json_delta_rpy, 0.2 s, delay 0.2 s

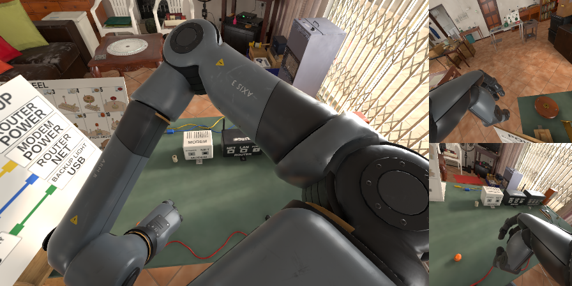R 316 -14 113, 24 11 -96, 29 -96 -4, 7, tips 18 30 107, 25 63 109, 6 44 75, -13 41 66. L 459 403 498, 26 -13 -96, -18 -98 9, 30, tips 17 -23 123, 26 -70 124, 6 -70 124, -15 -70 121. Base. Head -35 50. Camera 114 -43 614, 53 -37 -77, -57 -82 0

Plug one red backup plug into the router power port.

{"right": {"position": {"x": -1.3, "y": 16.7, "z": -28.0}, "rotation": {"roll": 0.1, "pitch": 0.0, "yaw": 3.4}}}
